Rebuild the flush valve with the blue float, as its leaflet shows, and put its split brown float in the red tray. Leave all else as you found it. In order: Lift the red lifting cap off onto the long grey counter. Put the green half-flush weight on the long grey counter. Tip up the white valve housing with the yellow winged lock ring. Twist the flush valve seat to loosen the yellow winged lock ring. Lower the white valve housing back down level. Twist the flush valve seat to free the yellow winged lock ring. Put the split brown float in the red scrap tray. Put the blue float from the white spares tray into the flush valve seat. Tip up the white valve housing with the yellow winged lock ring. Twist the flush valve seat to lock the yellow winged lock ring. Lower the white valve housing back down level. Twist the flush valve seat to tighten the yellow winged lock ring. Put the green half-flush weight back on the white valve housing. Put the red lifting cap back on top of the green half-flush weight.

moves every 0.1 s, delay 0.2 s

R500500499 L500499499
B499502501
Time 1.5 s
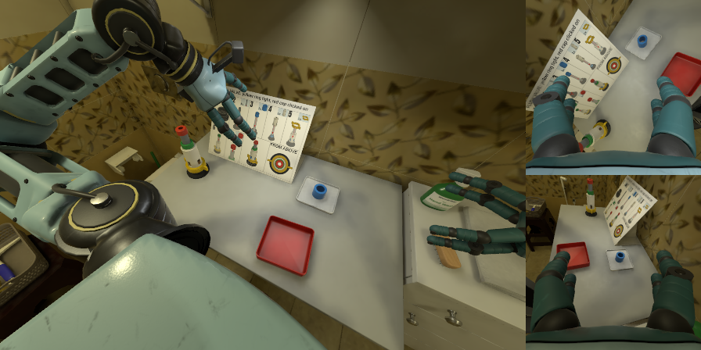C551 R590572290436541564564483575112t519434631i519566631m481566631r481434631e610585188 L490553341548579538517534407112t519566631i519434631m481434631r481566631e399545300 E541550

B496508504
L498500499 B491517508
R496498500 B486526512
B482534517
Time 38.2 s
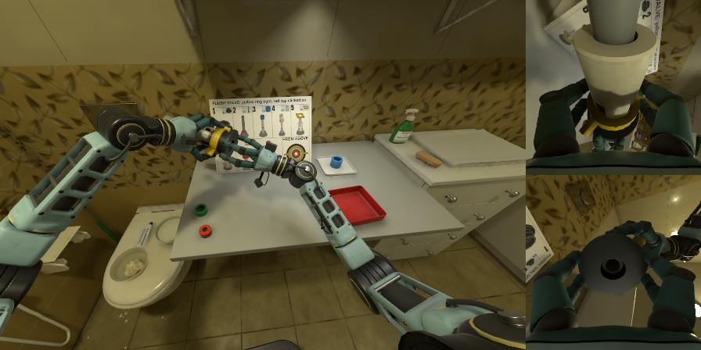C543 R481569360408473528475486404080t519451631i519548632m481548632r481451632e566612281 L466565364550550571535414536044t519531630i519470630m481456631r481543631e400573270 E489541

R502499498569520480500
R501499498569520480500 L500498498498499501500
R501499498569520480500 L500499498498499501500
R501499498569520480500 L500499499497499501500
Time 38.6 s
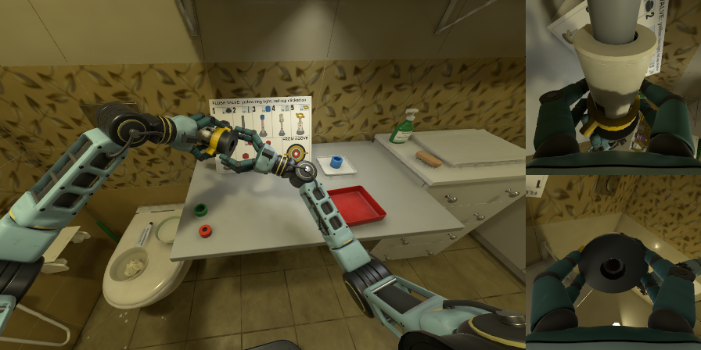C543 R481569360408474528461558428080t519451631i519548632m481548632r481451632e563613280 L467565364549552569536415539044t519531630i519470630m481456631r481543631e400572271 E489541

R501499498569520480500 L500499499
R501499498569520480500 L500499499497499500500
R501499499569520480500t499526499i501459494m501459494r501543493 L500499499497499500500
R501499498569520480500i501459494m501459494r501543493e490501497 L500499499497499501500
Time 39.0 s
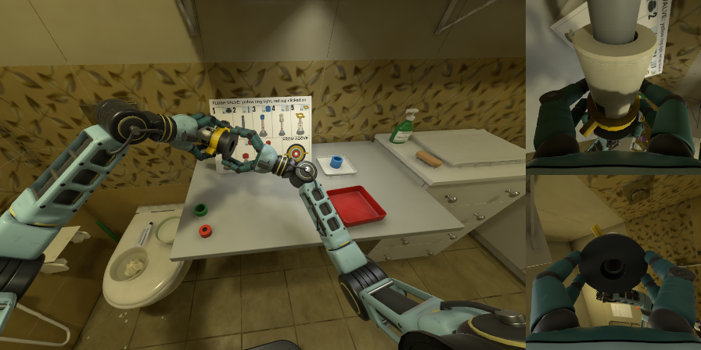C543 R481569360408474528471595494080t519451631i519548632m481549632r481451632e561613279 L466565364548555568537417541044t519531630i519470630m481456631r481543631e401571272 E489541

R502499498569520480500i501459494m501459494r501543493 L500498499497499501500
R502499498569520480500i501459494m501458494r501543493
R502499498569520480500i501459494m501458494r501543493 L501498499498499501500
R502499498569520480500i501459494m501458494r501543493 L500498499498499501500
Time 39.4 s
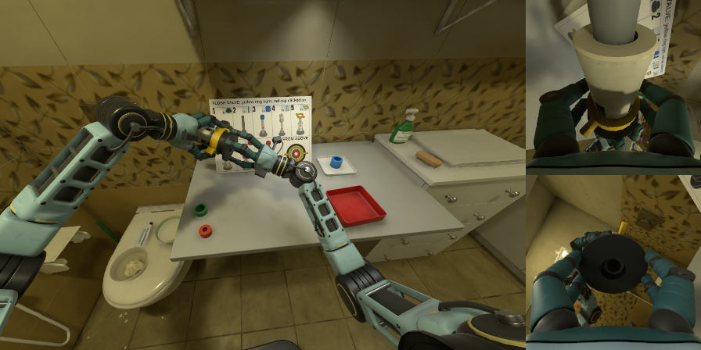C543 R482570360408474529497578563080t519452631i519548632m481549632r481451632e559614278 L466565364547557567537418544044t519531630i519470630m481456631r481543631e401570273 E489541

R502499498567519480500i502459494m502458494r502543493 L500498499497499501500t500484496i500529490m500542489
R501499498559517482500i502459494m502458494r502543493
R501499498548514485500i502459494m502458494r502543493 L500498499498499500500m501543489
R501499498532509490500i502459494m502458494r502543493e495500500 L500499499
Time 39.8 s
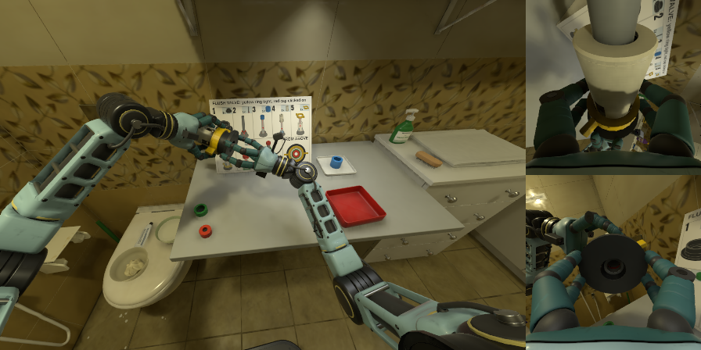C543 R482570360408473529526515595080t519452631i519548632m481549632r481451632e558614278 L466565364546560566537420546044t519531630i519470630m481456631r481543631e402569274 E489541

Ri502459494m502458494r502543493
Ri502459494m502458494r502543493
Ri502459494m502458494r502543493
Ri502459494m502458494r502543493
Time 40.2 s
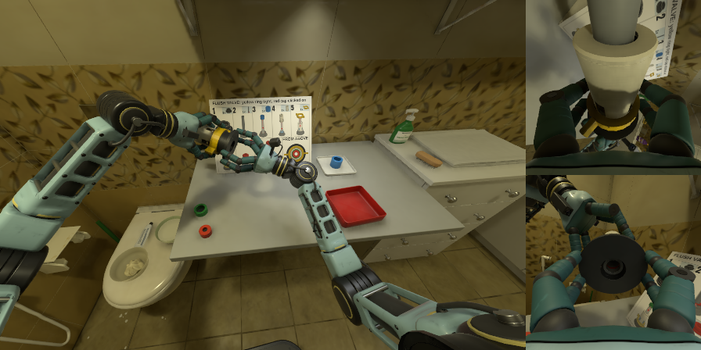C543 R482569360408473529535479591080t519452631i519548632m481549632r481451632e557614277 L466565364546560565537420548044t519531630i519470630m481456631r481543631e402569274 E489541

Ri502459494m502458494r502543493
Rt499520500i501468497m501468497r501533497
Rt500507501i501489501m501489501r501511501
Rt500499500i500501500m500501500r500499500
Rt500497500i500503500m500503500r500497500
Rt500495500i500505500m500505500r500495500
Rt500492500i500508500m500508500r500492500
R501500499t499493500m500508500
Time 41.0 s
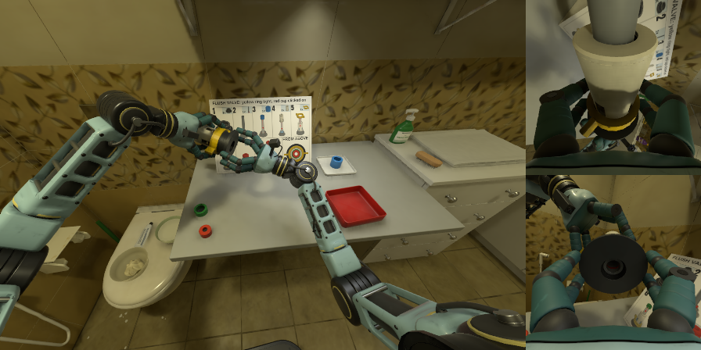C543 R482569360408473529535478591087t519448632i519552632m481553632r481448632e557614277 L466565364546560565537420548044t519531630i519470630m481456631r481543631e402569274 E489541

Rm500504499r500496499
R501500499499500501500
R501499499490497503500m500499500 L501498498501500500500
R500499499480494506500t500501500m500499500
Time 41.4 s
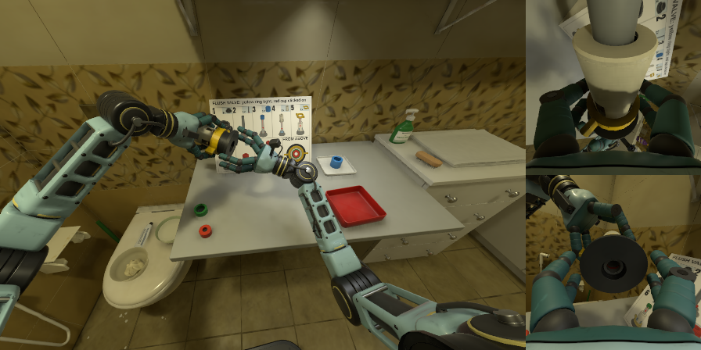C543 R482570360408473529535478591100t519441632i519558632m481559631r481442631e557614277 L466565364546560565537420548044t519531630i519470630m481456631r481543631e402569274 E489541

R500499499471491509500 L500498498502500499500
R500499499466490511500i500500499 L500499499502501499500
R501499499464489511500 L500499499502501499500
R500499498462489512500 L500499499502501499500
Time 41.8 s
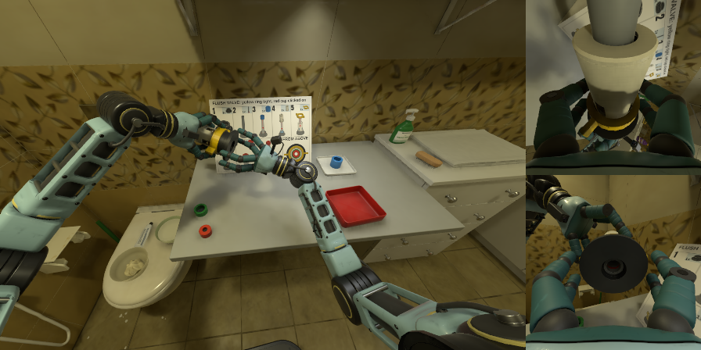C543 R482570360408473529529504596100t519442632i519558632m481558631r481442631e557614278 L466565364546559566537420547044t519531630i519470630m481456631r481543631e402569273 E489541

R501499498460488512500 L500498498502501499500
R500499498457488513500e500500501 L500499498503500499500
R500499498454487514500
R500499499452486515500 L501499498502500500500
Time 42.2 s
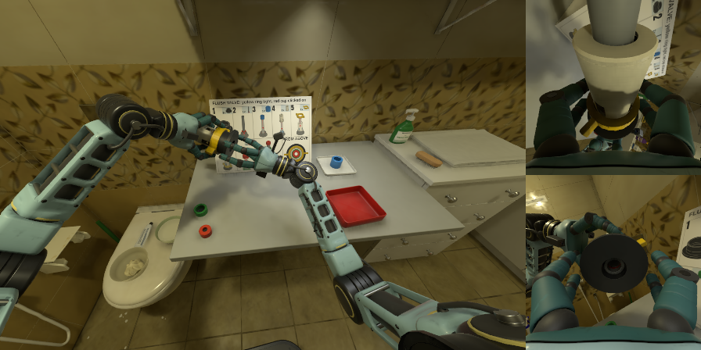C543 R482570360408473529514546588099t519442632i519558631m481558631r481442631e558614278 L466565364547557567536418545044t519531630i519470630m481456631r481543631e401570273 E489541

R500499499449485516500 L501498499502501500500
R501499499447484516500 L501498499502501500500
R501499499444484517500 L501499499502501499500
R501499499441483518500e504498502 L500499498502501499500
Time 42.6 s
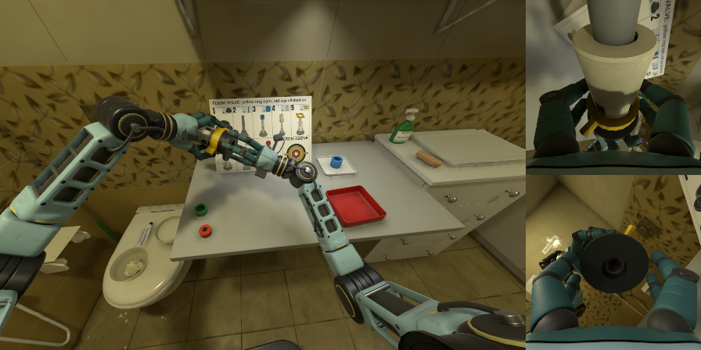C543 R482569360408473529492584553100t519442632i519558631m481558631r481442631e559614278 L466565364548556568536417543044t519531630i519470630m481456631r481543631e401571272 E489541

R500499498438482519500 L500499498502501499500
R500499498435481520500 L500499498502500499500
R500499498433480520500 L500499499502500499500
R501499499432480520500e506498504 L500499499502500499500
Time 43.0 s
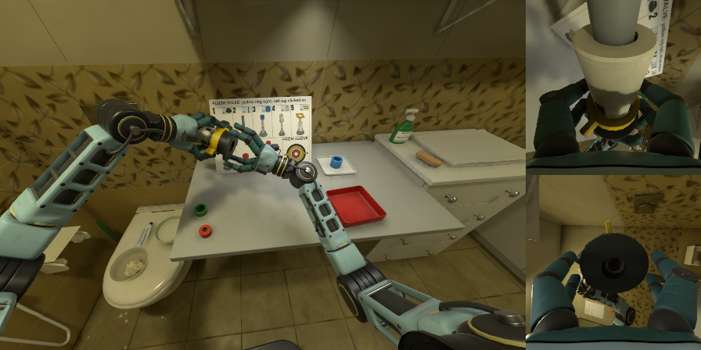C543 R482570360408473529469595490100t519442632i519558631m481558631r481442631e561614279 L466565364549554569536416541044t519531630i519470630m481456631r481543631e401572272 E489541

R501499499431479521500 L500499499502501499500
R500499499429479521500 L500499498502501500500
R500499499429479522500 L500498498503501500500
R501499499428479522500 L501498498
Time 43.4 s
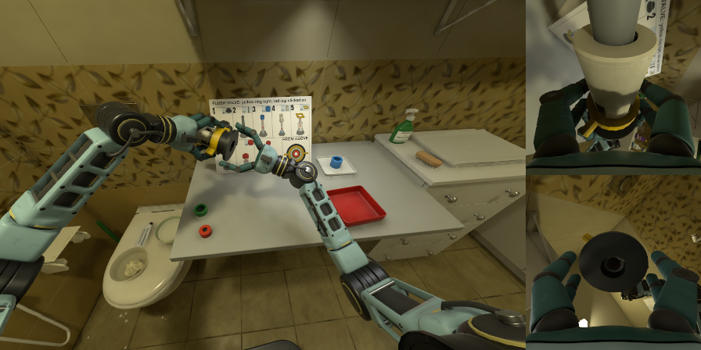C543 R482569360408473529461554426100t519442632i519558631m481558631r481442631e563613280 L466565364549552569536415539044t519531630i519470630m481456631r481543631e400572271 E489541

R501499498429479522500 L501498498502500499500
R501499499429479521500e510495505 L501499498502500499500
R500499499431480521500 L500499498502501499500
R500499499432480520500 L500499499502501499500
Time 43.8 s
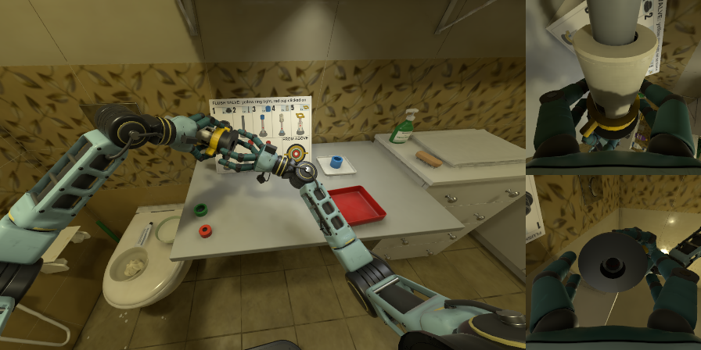C543 R482569360408473529477479405100t519442632i519558631m481558631r481442631e567612281 L466565364550551570535414537044t519531630i519470630m481456631r481543631e400573270 E489541

R500499499434481520500 L500499499502501499500
R501499498436481519500 L501499499502500499500
R501499499439482519500 L501499498502500499500
R501499499442483518500 L501498498502501499500t499484497i501529491m501542489r501458489
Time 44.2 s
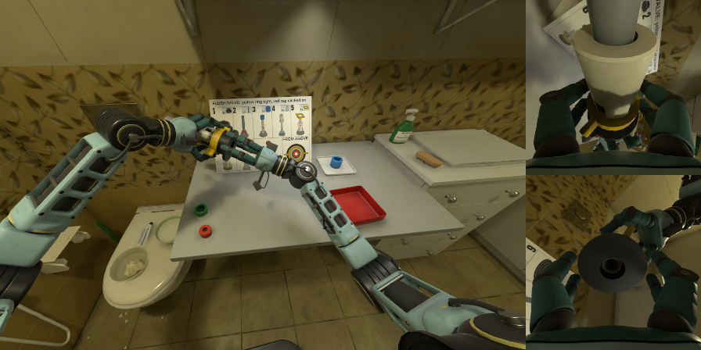C543 R482569360408473529505420441100t519442632i519558631m481558631r481442631e571610283 L466565364551549571535413535044t519531630i519470630m481456631r481543631e399574270 E489541

R500499499445484517500e509494506 L500498498502501499500
R500499499447484516500 L500498498502501500500
R500500498450485515500 L500499498502500500500
R501499499453486515500 L500499498502500500500
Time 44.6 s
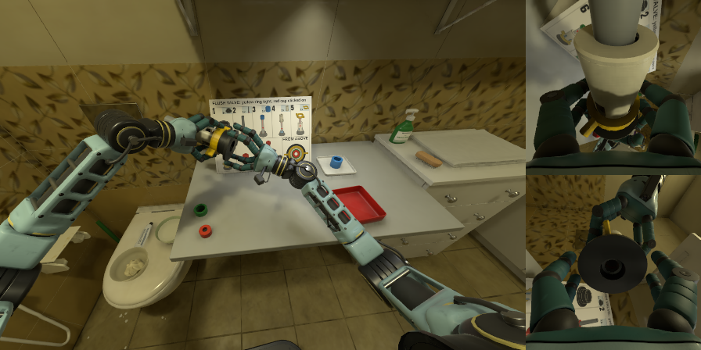C543 R482569360408473529530405506100t519442632i519558631m481558631r481442631e575608284 L466565364552547572535412532044t518531630i519471630m481456631r481543631e399574269 E489541

R501499498456487514500 L500499499502500499500
R501499499458488513500 L500499499502501499500
R500500499460488512500 L500499499503501499500
R500499499462489512500
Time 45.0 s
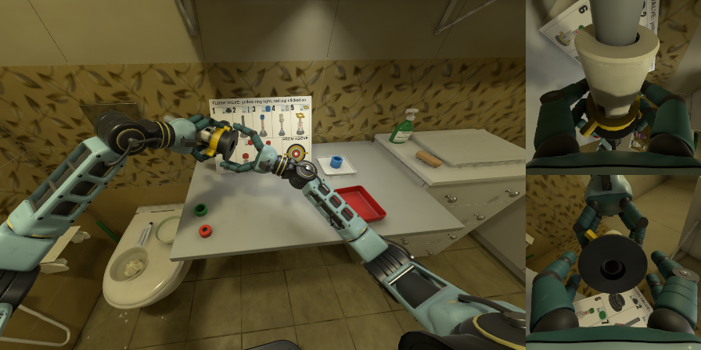C543 R482569360408473529538421547100t519442632i519558631m481558631r481442631e578605286 L466565364552545572534411531044t518531630i519471630m481456631r481543631e399575269 E489541

R500499499463489511500
R500499498466490510500e512487508 L500499498502500499500
R501499498475493507500
hold
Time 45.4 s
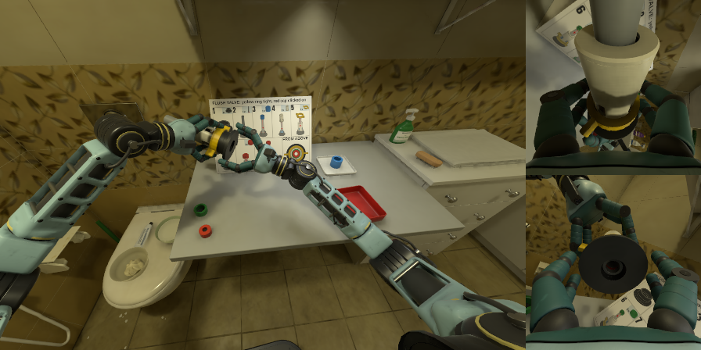C543 R481569360408473529539451578100t519442632i519558631m481558631r481442631e581602288 L466565364553543573534410529044t518531630i519471630m481456631r481543631e398576268 E489541

R501499499494498502500
hold
hold
hold
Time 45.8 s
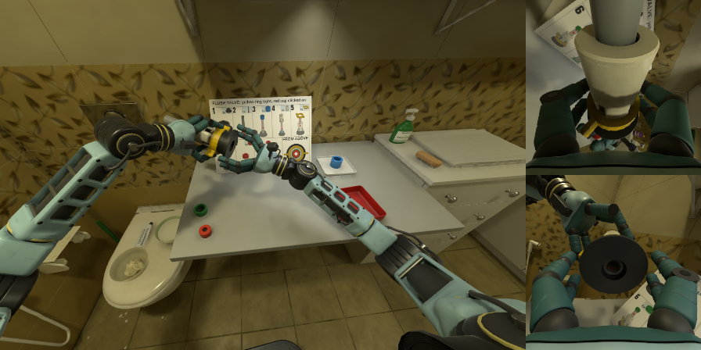C543 R482569360408473529537463585100t519442632i519558631m481558631r481442631e583601289 L466565364553542574533410528044t518531630i519471630m481456631r481543631e398576267 E489541

Rt500505499i500493500m500494500r500507500
Rt500511499i500487500m500488500r500513500
Rt500511500
Rt500506501i500489501m500489501r500511501
Rt500514501i500476500m500475500r500525500
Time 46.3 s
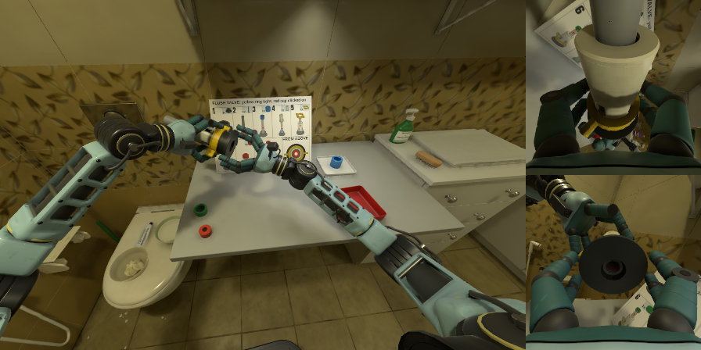C543 R482569360408473529537463585085t519450631i519551631m481552631r481449631e583601289 L466565364553542574533410528044t518531630i519471630m481456631r481543631e398576267 E489541

Rt500525499i500461496m500460496r500540496
R500500498502501499500t500527498i500458494m500457494r500544494
R500500498511503497500r500544493e501498502
R500499499523507493500t499525498i500460494m500458494r500542494
R501499499540512488500t499523499i500461495m500460495r500540495
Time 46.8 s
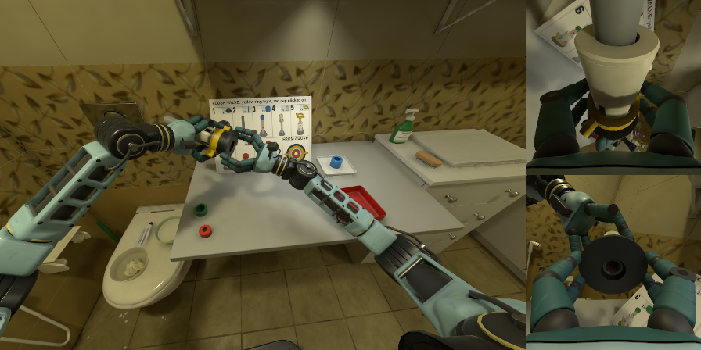C543 R482569360408473529538462585079t519452631i519548631m481549631r481451631e583601289 L466565364553542574533410528044t518531630i519471630m481456631r481543631e398576267 E489541

R501499499554516483500t499522499i500463495m500462495r500538495 L501498499
R501499498564519481500t499521499i500464496m500464496r500537496 L501498499499500500500
R501499498569520479500i500465496r500536496
R501500499570520479500t499520499i500466496m500465496r500535496
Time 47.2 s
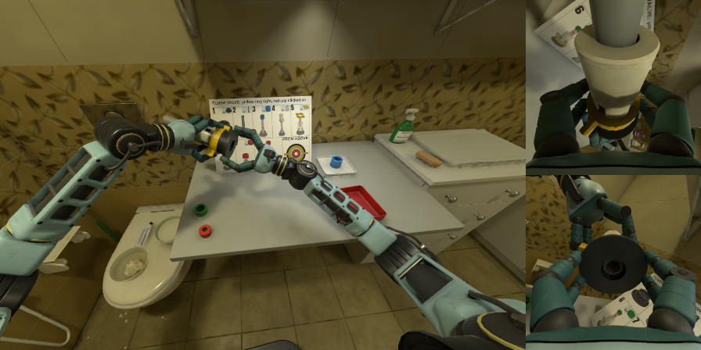C543 R482569360408473529539428557079t519452631i519548631m481549631r481451631e582602288 L466565364553542574533410528044t518531630i519471631m481456631r481543631e398576268 E489541

R501500499571521478500m500465497
R500500499571521478500e479514491
R501499499571521478500 L500499498499500501500
R501499499571521479500
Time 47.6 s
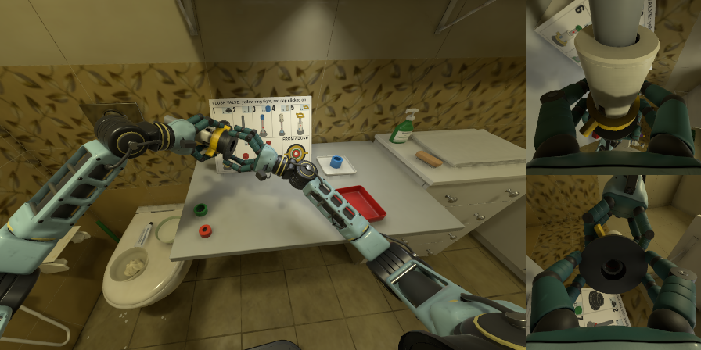C543 R482569360408473529523404485079t519452631i519548631m481549631r481451631e577607285 L466565364553543573533410528044t518531630i519471631m481456631r481543631e398576268 E489541

R501499499571521479500i500467497m500466497r500534497 L500499498
R501499499571521479500
R501499499571521478500
R501499499571521478500
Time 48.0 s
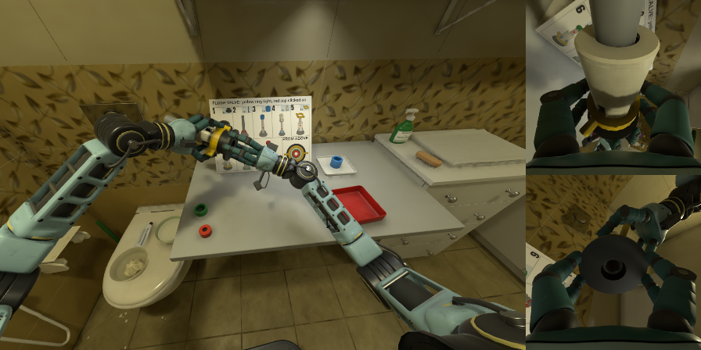C543 R482569360408473528493440421080t519452631i519548631m481549631r481451631e571610283 L466565364553544573534411529044t518531630i519471631m481456631r481543631e398575268 E489541

R501499498571521478500
R501499498571521479500e484506494 L500499498499500501500
R501499498571521479500
R501498499571521479500
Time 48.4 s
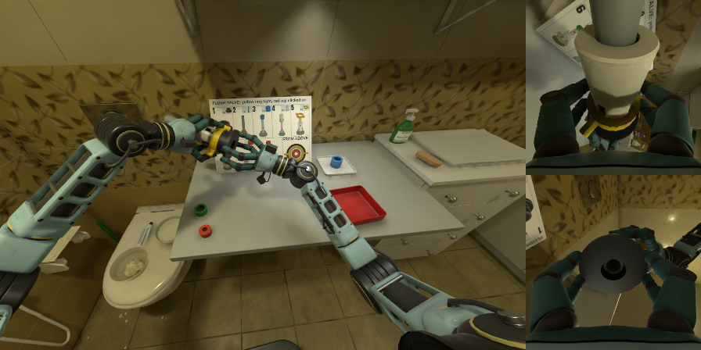C543 R482570360408474528467513406080t519452631i519548631m481549631r481451631e567612281 L466565364553544573534411529044t518531630i519471631m481456631r481543631e398575268 E489541

R501499499571521479500 L500499499
R501499499572521479500
R501499498572521479500 L500499499499499500500
R501499498572521479500
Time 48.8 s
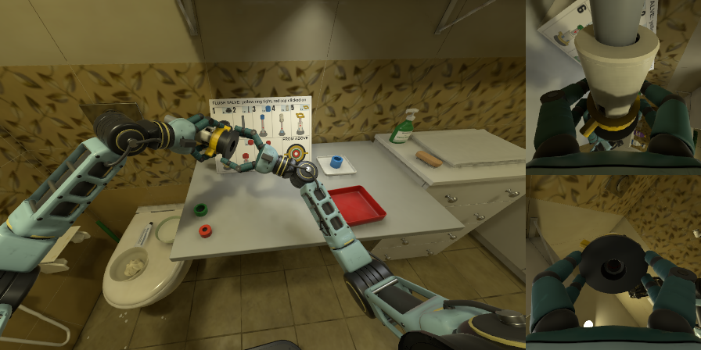C543 R482569360408474529462578450080t519452631i519548631m481549631r481451631e564613280 L466565364553545572535411530044t518531630i519471631m481456631r481543631e399575269 E489541

R501499498571521479500t499519500i501467497m501467497r501534497e488502496
R502499498571520479500i501467497m501467497r501534497
R501499498571520479500i501467497m501466497r501534497
R501499498572520479500t499520500i501466497m501465497r501535497
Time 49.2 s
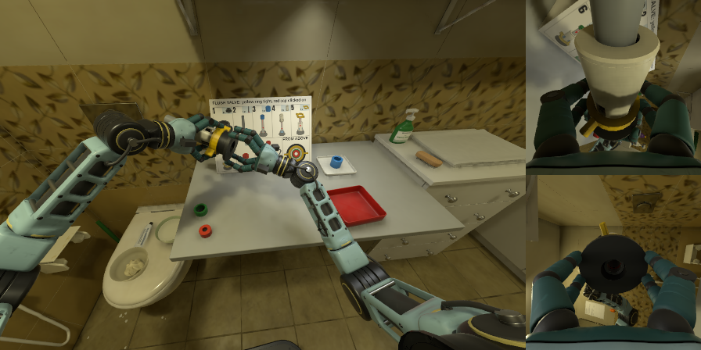C543 R482570360408474529481595525080t519452631i519548631m481549631r481451631e561613279 L466565364552546572535412531044t518531630i519471631m481456631r481543631e399575269 E489541

R501500498572520479500t499521499i501465496m501464496r501536496
R501500498572520479500 L501498499499499500500
R502500498570520480500i501464496m501463496r501537496
R502499498561517482500e492501498 L501498499
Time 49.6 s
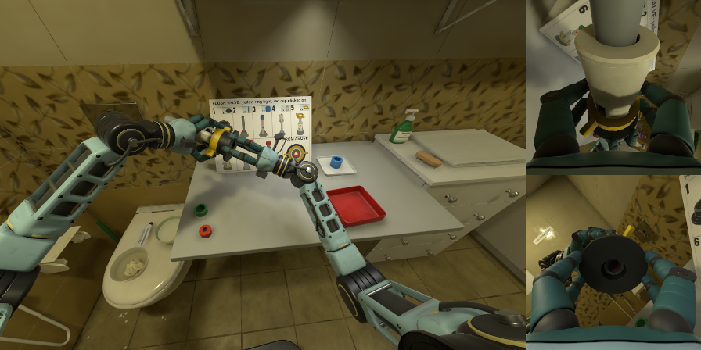C543 R482570360408474529512552585080t519452631i519548631m481549631r481451631e560614278 L466565364552546572535412531044t518531630i519471631m481456631r481543631e399575269 E489541

R501499498549514485500
R501499498532509490500
R501500498518505495500i501465496m501464496r501536496
R501500499
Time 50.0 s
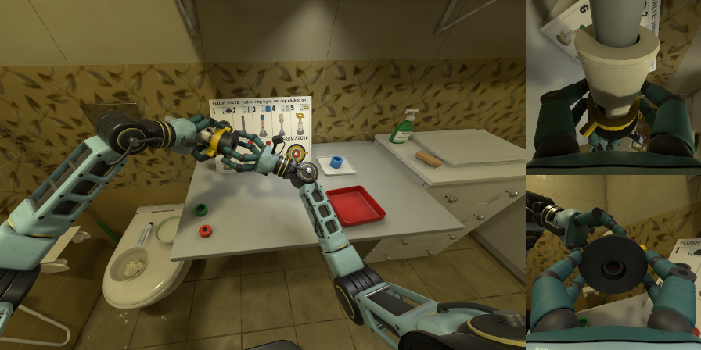C543 R482570360408473529533490594079t519452631i519548631m481549631r481451631e558614277 L466565364551547572535412532044t518531630i519471631m481456631r481543631e399575269 E489541

hold
hold
Lt501483497i499528491m499542489r499458489
Rt499515500i501474499m501473499r501527499
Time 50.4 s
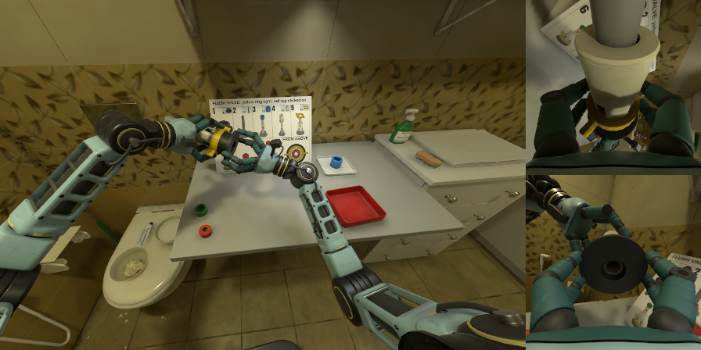C543 R482570360408473529535479591080t519452631i519548631m481549631r481451631e557614277 L466565364551547572535412532044t518531630i519471631m481456631r481543631e399575269 E489541

Rt500505501i500491501m500491501r500509501
Rt500499500i500501500m500501500r500499500
Rt500497500i500503500m500503500r500497500
Rt500495500i500505500m500505500r500495500
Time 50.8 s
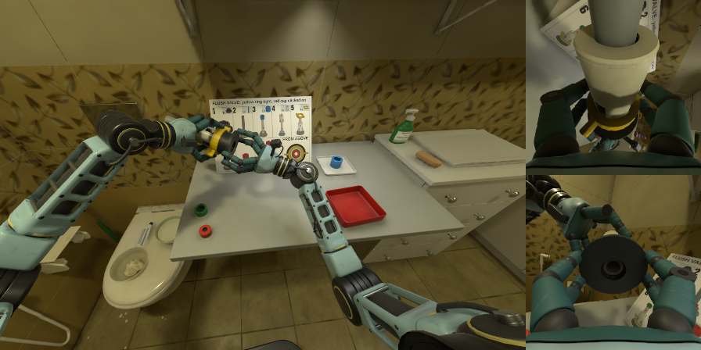C543 R482570360408473529535479591082t519451631i519549631m481551631r481450631e557614277 L466565364551547572535412532044t519531631i519471631m481456631r481543631e399575269 E489541

Rt500488500i500511500m500511500r500489500
Ri500510500r500491500 Li499528491m499543489r499458489
Rt500494500i500506500m500505500r500495500
R501499498
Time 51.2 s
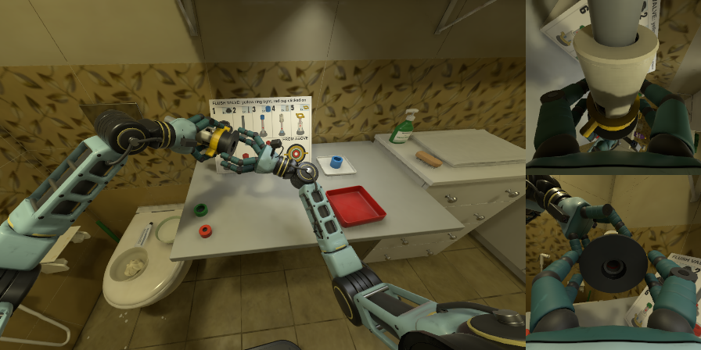C543 R483570360408473529535479591102t519440631i519559631m481560632r481441631e557614277 L466565364551547572535412532044t519531631i519471631m481456631r481543631e399575269 E489541

R504500497
R508501496
R515503494
R521505493
R527507491498500499500
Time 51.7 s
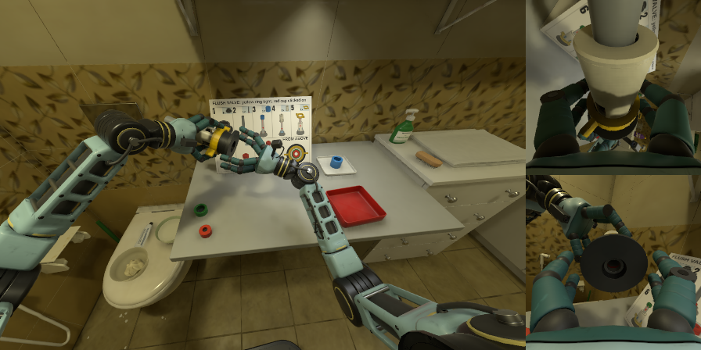C543 R484570359408473529535479591105t519439631i519561631m481561631r481440631e559615276 L466565364551547572535412532044t519531631i519471631m481456631r481543631e399575269 E489541

R532510489496499497500 L501499499501501500500
R537513489492500490500 L502502499504504503500
R539516489489500484500 L505506498508508505500
R537517490486501478500 L507510498512513508500
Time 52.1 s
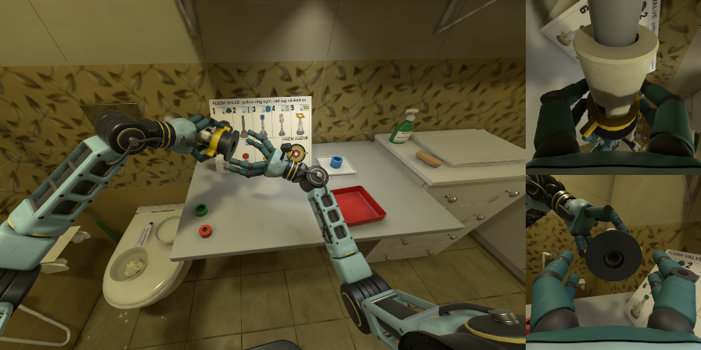C543 R492573357408475530535481592105t519439631i519560631m481561631r481440631e565617273 L466565364552546572535412532044t519531631i519471631m481456631r481543631e399575269 E489541

R533517492483501475500e548485506 L509513498515516510500
R529517493482502473500 L509514498518518512500
R526517494482503473500 L510515498519519513500
R525516494482504473500 L510515498519520513500
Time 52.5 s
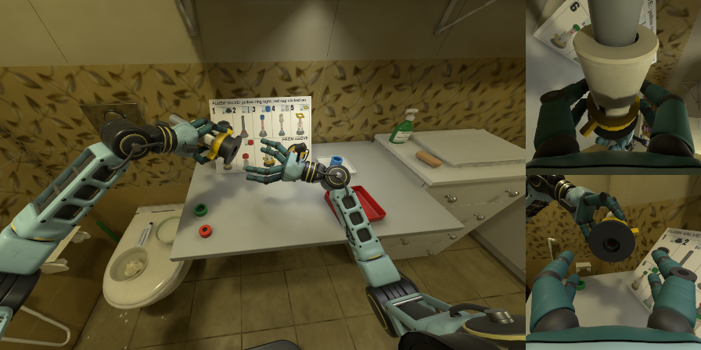C543 R502579354405500532532487594105t519439631i519560631m481561631r481440631e580613273 L468568364557542570545412516044t519531631i519471631m481456631r481543631e398577267 E489541

R523515495484504475500 L510516498519520513500
R519512496487504480500 L510516498518519512500
R514508497490503485500 L510516498519519512500
R508504498493502491500 L510515499518519512500
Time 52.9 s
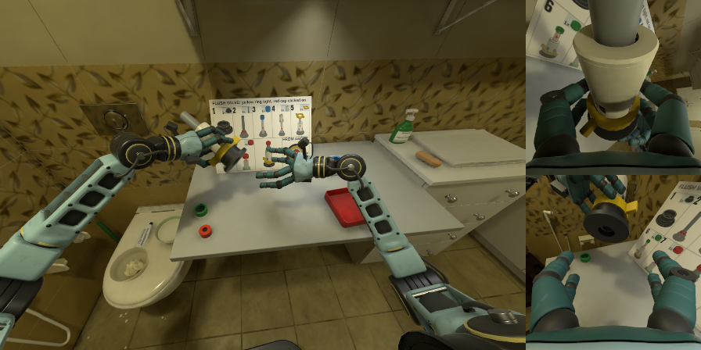C543 R510584353411532533533496594105t519439631i519560631m481561631r481440631e590606277 L472573364566537565558419488044t519531631i519471631m481456631r481543631e399580266 E489541

R504502498496501495500 L510515499519519513500
L510515499519519513500
L511515498519520513500
L510515498519520513500
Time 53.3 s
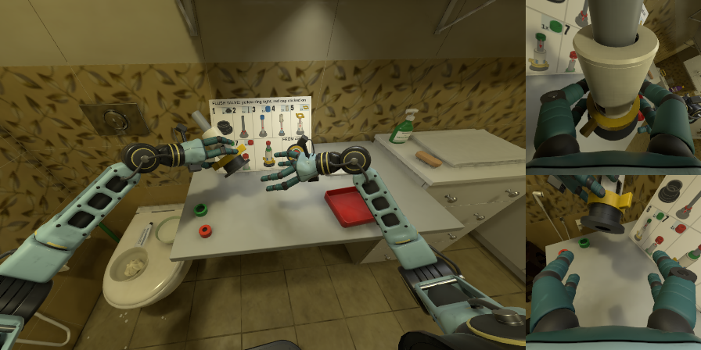C543 R513587352415543532535500594105t519439631i519560631m481561631r481440631e592604279 L475578364574534558562432461044t519531631i519471631m481456631r481543631e401583267 E489541

L510514498519520513500
L510515498518519513500
L511515498518519512500
L511515499518519512500
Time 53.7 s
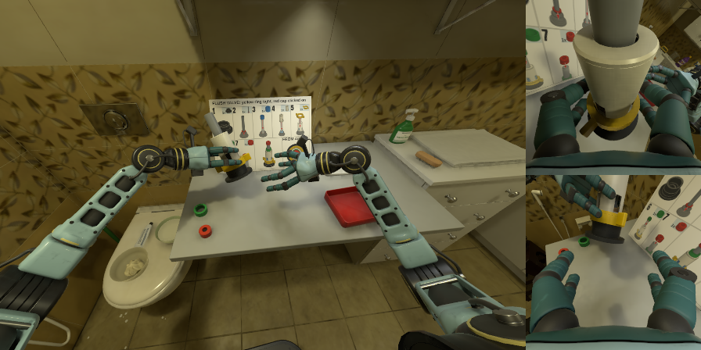C543 R513587352416543532535500594105t519439631i519560631m481561631r481440631e592603279 L478583363580534549560451436044t519531631i519471631m481456631r481543631e405585269 E489541

L510516499518519513500
L510518499518519513500
L510522498518519513500
L510531498517518512500
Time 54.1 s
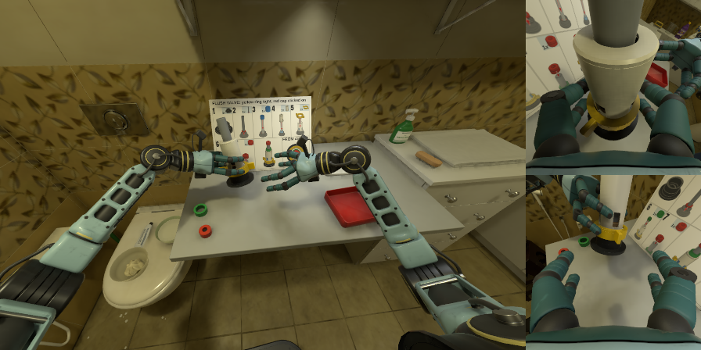C543 R513587352416543532535500594105t519439631i519560631m481561631r481440631e592603279 L482589363584537539550472418044t519531631i519471631m481456631r481543631e410586272 E489541

L509539498516516511500
L506542499511511508500
L503539498507507504500
L501532498503503502500
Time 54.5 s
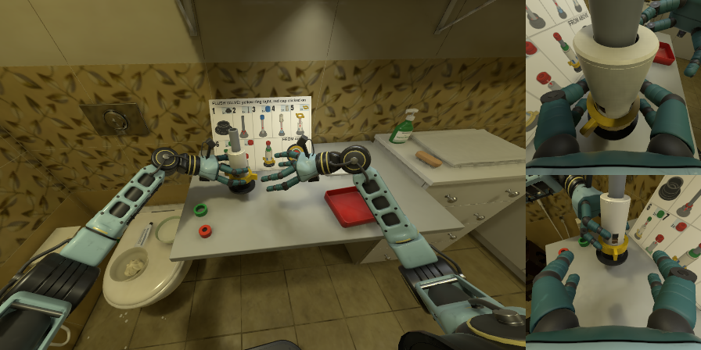C543 R513587352416543532535500594105t519439631i519560631m481561631r481440631e592604279 L485598363586541530536493407044t519531631i519471631m481456631r481543631e415587274 E489541

L500525498501500501500
L500516498500494501500
L500509498500489500500
L499505497500484500500
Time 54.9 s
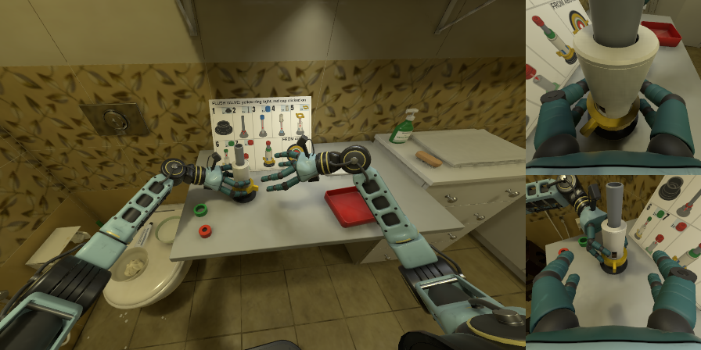C543 R513587352416543532535500594105t519439631i519560631m481561631r481440631e592603279 L485609363586542528532498405044t519531631i519471631m481456631r481543631e417590273 E489541

L499504498499481500500
L499504498499480500500
L500504498499479500500
L500504497499479499500
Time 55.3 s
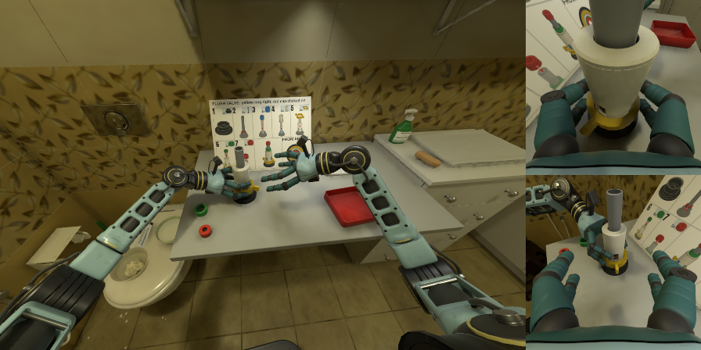C542 R513587353416543532535500594105t519439631i519560631m481561631r481440631e592604280 L485609364580542542547499412044t519531631i519471631m481456631r481544631e412593269 E489541

L500504497499479499500
L500501497499482499500
L500497497499485499500
L500492498499490499500
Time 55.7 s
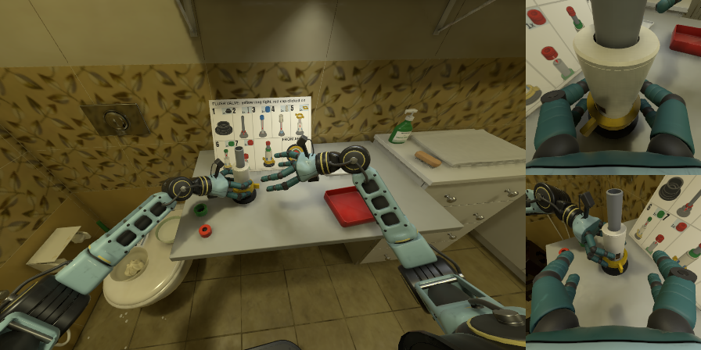C542 R513587353416543532535500594105t519439631i519560631m481561631r481440631e592604280 L485609364570542558565499424043t519531631i519471631m481457631r481544631e408593266 E489541

L500487498
L500486498
L500488498
hold
